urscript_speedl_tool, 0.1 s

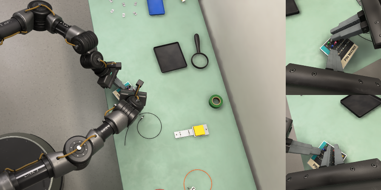R 93 1514 642, 8 71 70, 99 0 -11, 8. L 40 1526 658, 63 74 -23, -35 0 -94, 0. Camera 1566, 8 92 38, 100 -9 0

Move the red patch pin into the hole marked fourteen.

speedl(in_tool([0.000, 0.000, 0.000, 0.00, 0.00, 0.00]), a=5) # right
rq_move(254) # right
speedl(in_tool([0.000, 0.000, 0.000, 0.00, 0.00, 0.00]), a=5) # left
rq_move(255) # left
